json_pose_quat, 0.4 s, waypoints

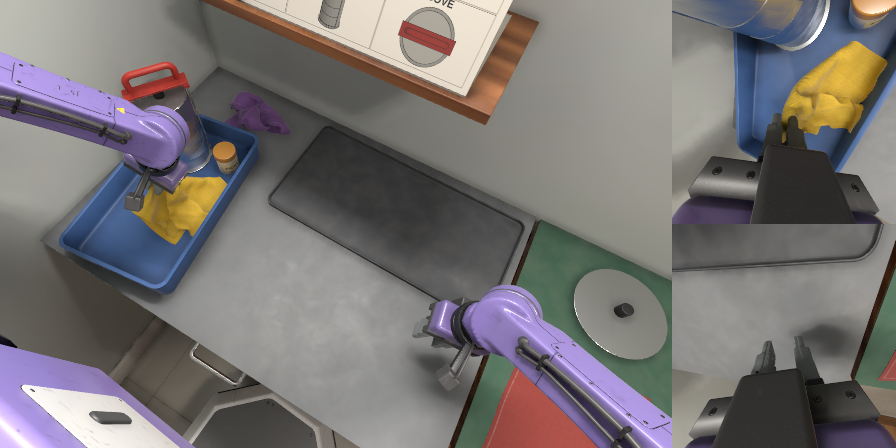R 444 -165 87, -5 25 -97, 18 -95 -26, 30. L 393 428 120, -7 40 -91, 14 -90 -41, 10. Base. Camera 219 -79 798, 40 22 -89, 55 -84 4
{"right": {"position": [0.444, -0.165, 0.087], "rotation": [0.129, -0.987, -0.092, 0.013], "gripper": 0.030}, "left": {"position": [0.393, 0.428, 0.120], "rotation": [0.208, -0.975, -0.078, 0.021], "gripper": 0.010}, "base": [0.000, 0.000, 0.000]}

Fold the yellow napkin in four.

{"right": {"position": [0.443, -0.165, 0.087]}, "left": {"position": [0.392, 0.426, 0.131], "rotation": [0.210, -0.974, -0.078, 0.018], "gripper": 0.007}}
